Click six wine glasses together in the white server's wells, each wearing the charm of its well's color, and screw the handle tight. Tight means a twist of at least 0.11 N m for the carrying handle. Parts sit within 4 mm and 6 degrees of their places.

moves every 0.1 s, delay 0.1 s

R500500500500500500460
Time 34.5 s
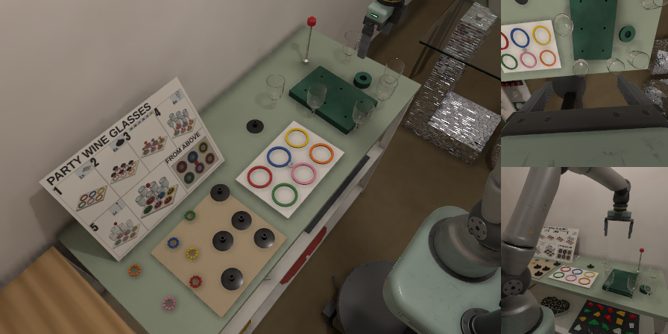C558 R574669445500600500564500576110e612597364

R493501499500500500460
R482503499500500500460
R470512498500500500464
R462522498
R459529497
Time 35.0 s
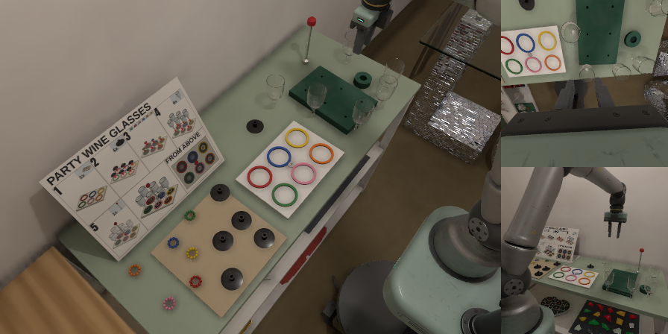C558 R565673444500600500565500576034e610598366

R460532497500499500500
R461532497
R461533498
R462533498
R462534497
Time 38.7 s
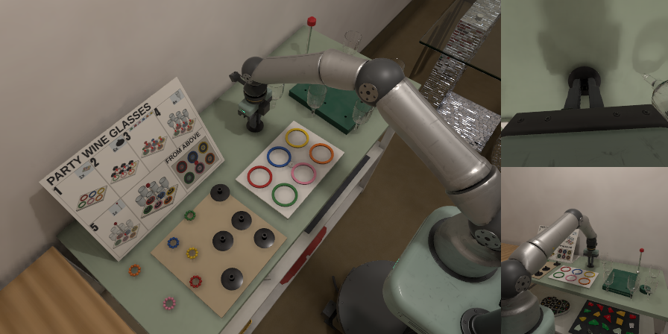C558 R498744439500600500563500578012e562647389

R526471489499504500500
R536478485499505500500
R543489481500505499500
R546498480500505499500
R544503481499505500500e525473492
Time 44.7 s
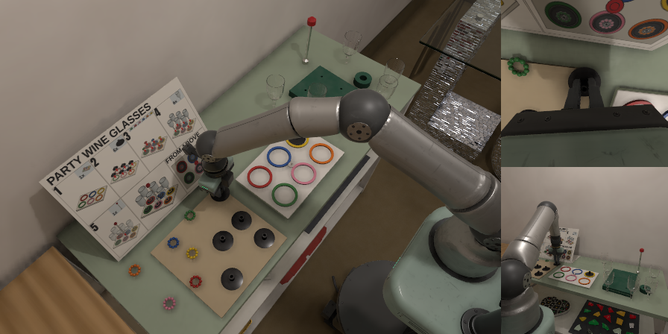C558 R471745377500600500546500589012e547639361

R520475513500502500500
R532477521500503500500
R540481527499504500500e530472515
R543487529499505500500e530476516
R544493530500505499500
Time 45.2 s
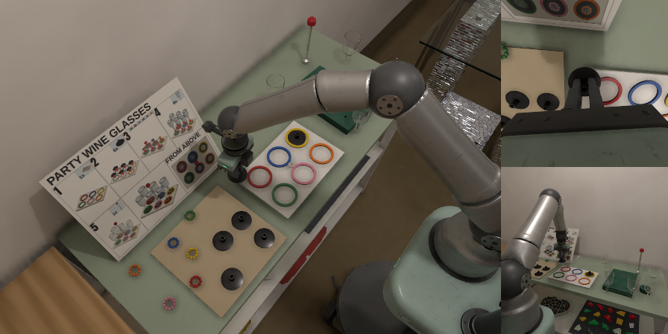C558 R487733387499600500551500586012e558626364

R545496529500505499500
R545499530500505500500
R543502530500504500500
R535508524500504499500
R525512517
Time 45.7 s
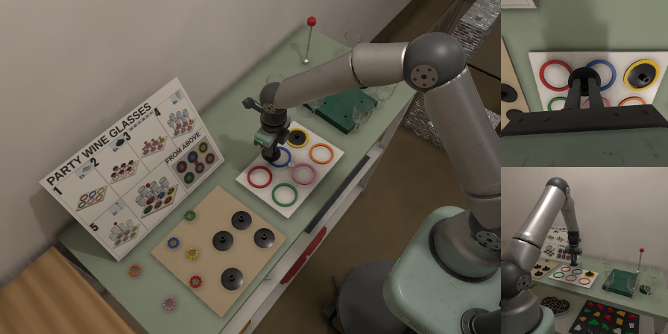C558 R511733404500600500558500581012e573617371

R513509509500501500500
hold
R500500500
hold
R500501500
R500508500
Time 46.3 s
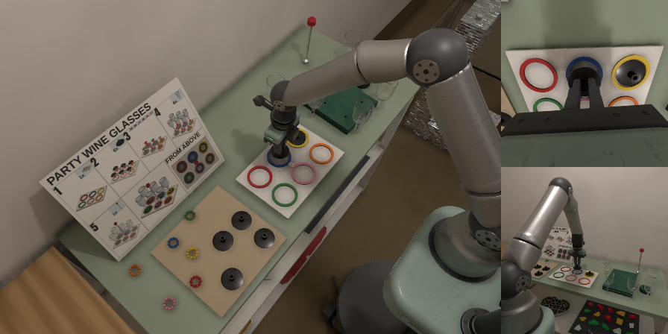C558 R516736407500600500560500580012e575617374

R500515500
R499516500
R500513500
R500509500
R500505500500500500516
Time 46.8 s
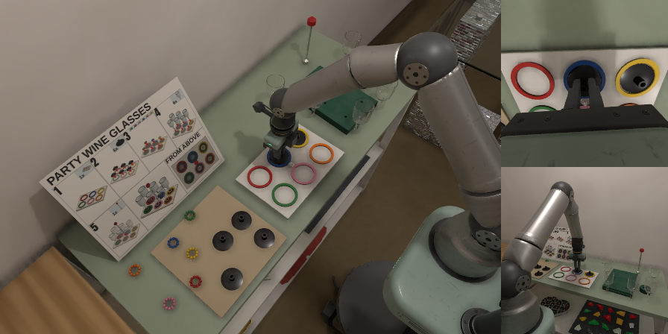C558 R516743407500600500560500580012e572620375

hold
hold
R500500500
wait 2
R500488499
R498476496500499500506
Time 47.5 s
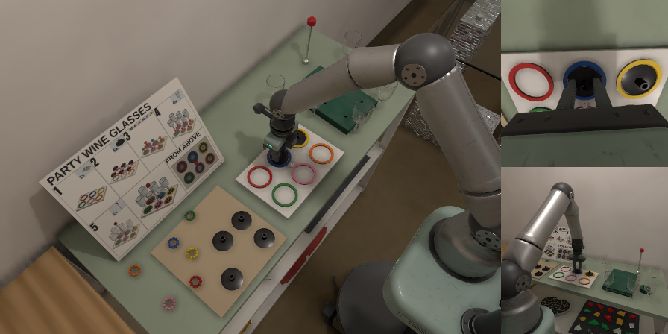C558 R516743407500600500560500580028e572621376

R490476482500498500500
R482483467500496500500
R478491459500495500500
R478496458500495500500
R477500458500494500500
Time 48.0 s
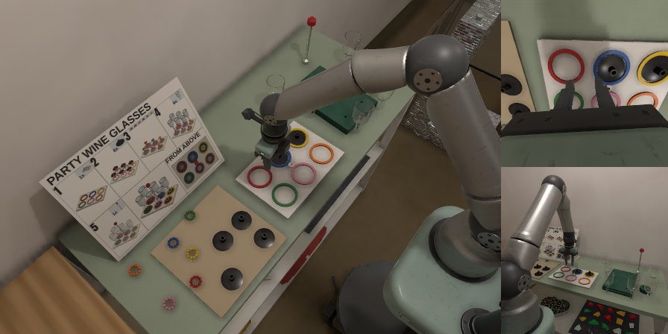C558 R508733392500600500554500584034e572615367

R476501458500494500500
R477503458500495500500
R477504458500494500500
R477505458500494500500
R478505459500495500500e485509487
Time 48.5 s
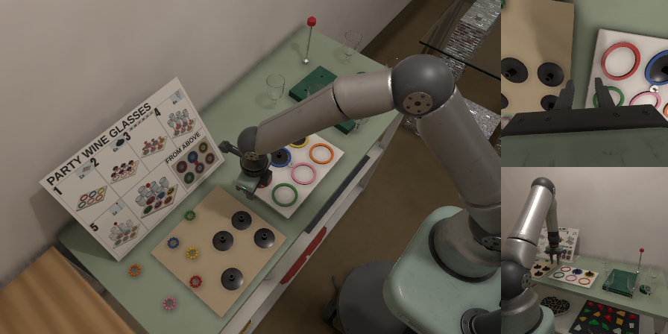C558 R495735369500600500545500589034e564617357

R481505466500496500500e487508490
R486505476
R493503486
R498501496
hold
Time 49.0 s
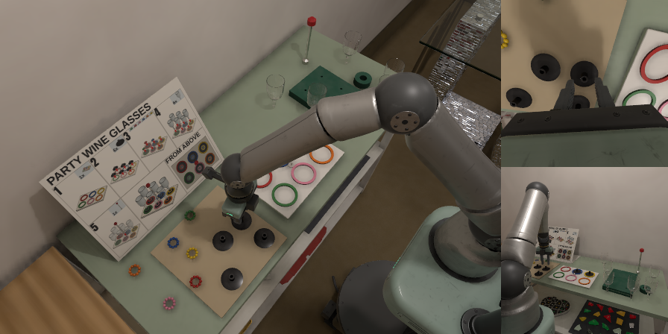C558 R488737355500600501541499591034e557620351

hold
R500508500
R500516500500499500500
R499517500
R500514500
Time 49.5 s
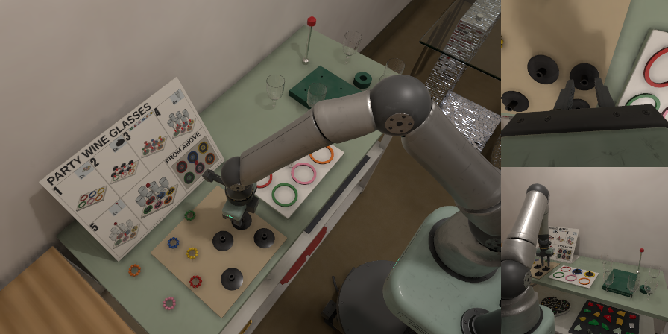C558 R488741355500600500540500592034e556622352

R500510500
R500506500
hold
hold
R500500501500500500473
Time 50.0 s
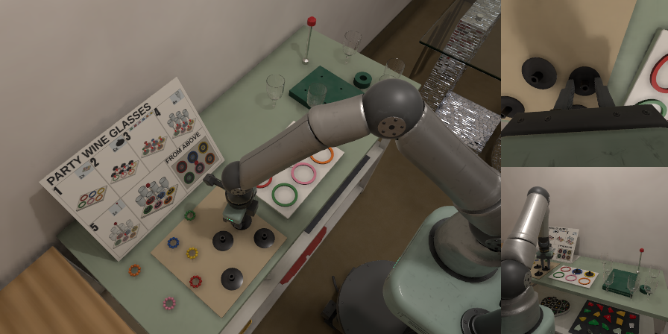C558 R488745355500600500540500592034e554625352

hold
hold
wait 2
R500500499500500500495
hold
R500500500
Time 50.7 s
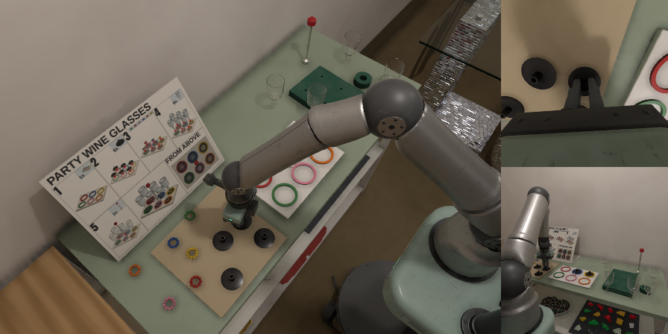C558 R488745355500600500540500592012e554625352

hold
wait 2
R501491501500501500500
R504482503
R515478512500502500500
R526480521499504500500
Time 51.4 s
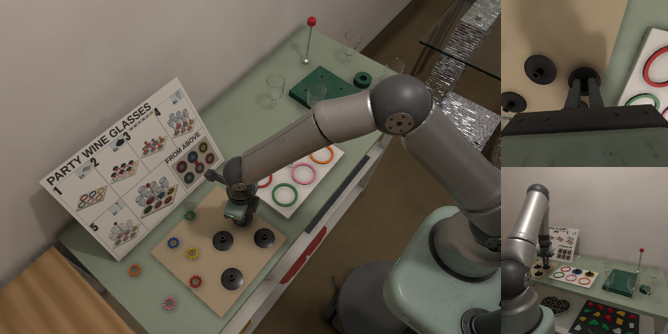C558 R489740356500600501541500591012e556622352

R534485527499505500500
R537491529500505500500
R538495530500505499500
R538497530500505499500
R538499530500505500500
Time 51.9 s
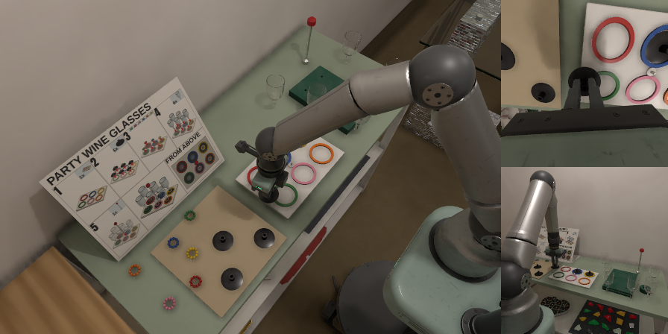C558 R509734372500600500549500587012e570612357

R538501531500505500500
R538502531500505499500
R536503529500505500500
R531504524500504500500
R523504519500503499500
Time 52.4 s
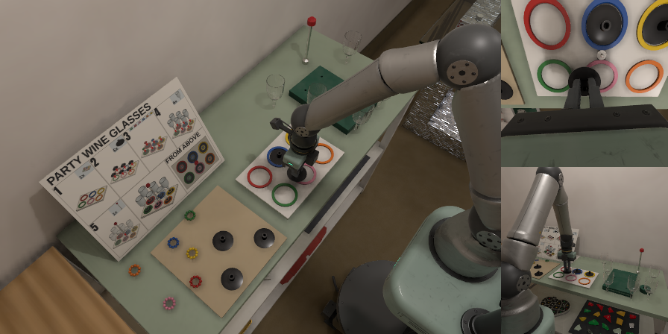C558 R529735388500600500557500582012e581607363

R512502510
R504501503
hold
hold
R500508500
R500516499
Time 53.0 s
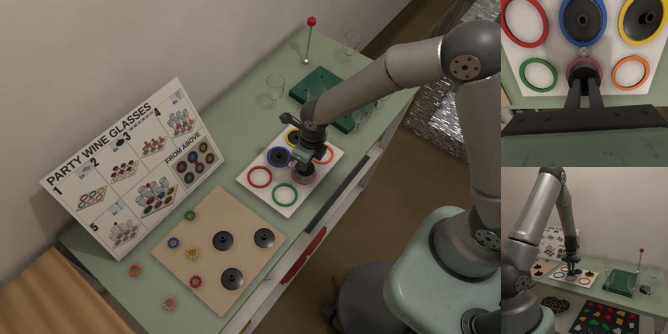C558 R534736392501600500559500581012e583607365

R499517500
R500513500
R500508500
R500505500500500501516
hold
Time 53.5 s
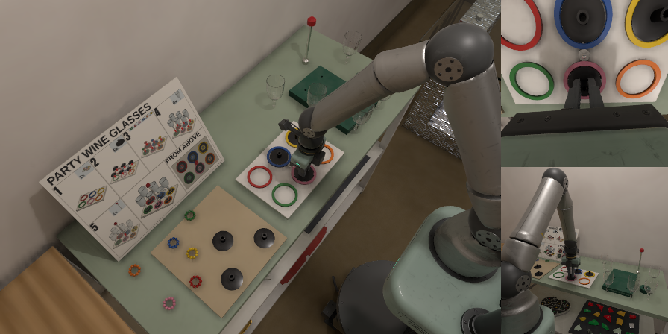C558 R534743392501600500559500581012e579610368

hold
hold
hold
hold
R500488499
R498476496500499500506
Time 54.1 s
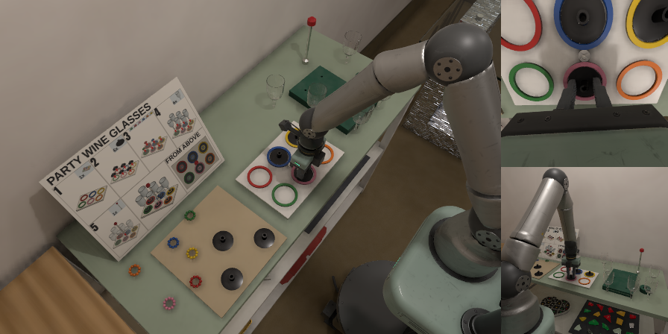C558 R534743392500600500559500581028e579610368

R490476483500497500500
R481483469500496500500
R476491462500495499500
R475496460500494500500
R475500459500494500500
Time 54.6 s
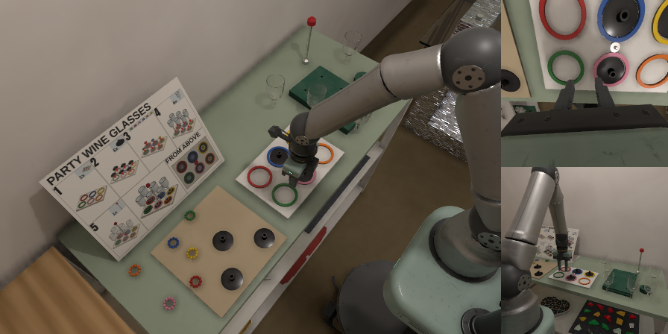C558 R525733378500600500553500585034e581605360

R476501459500494500500
R475503459500494500500
R475504459500494500500
R475505459500494500500e483508488
R476505461500495500500
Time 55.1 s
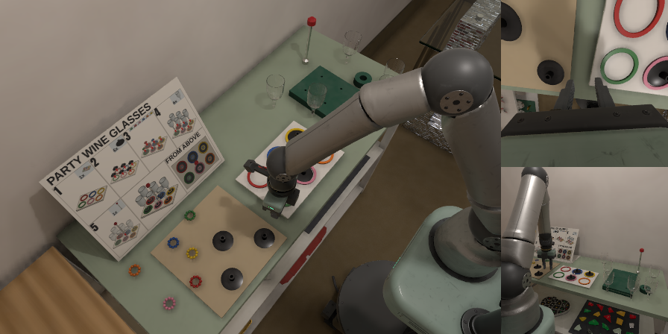C558 R511735355500600500543500590034e572607350

R480505468500496500500
R485505475500497501500
R492503487
hold
hold
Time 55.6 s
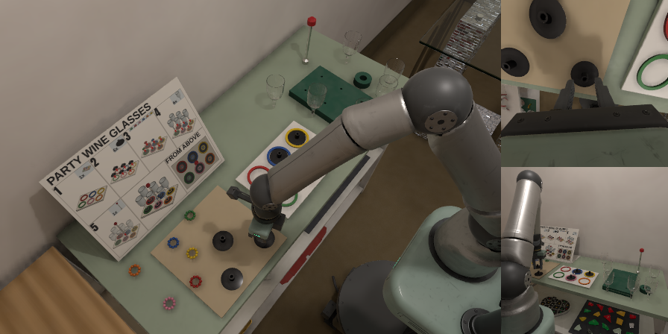C558 R503737341500600501538500593034e565611345

hold
hold
R500508500
R500516500
R500517500
R500514500
